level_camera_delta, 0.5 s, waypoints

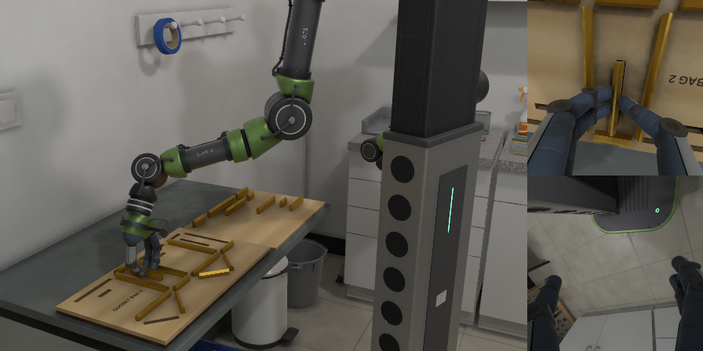R 432 680 1596, 19 96 -20, -65 28 70, 126, tips 0 -75 146, 12 74 147, -12 74 147. L -284 643 1222, 6 99 11, -45 12 -89, 3, tips 0 11 144, 12 -10 146, -12 -10 146. Base. Camera 1484, 0 32 95, 100 1 0

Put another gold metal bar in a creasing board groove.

R500500500i500500500m500500500 L500501500500500500498t500501500i500500500m500500500 B500500500
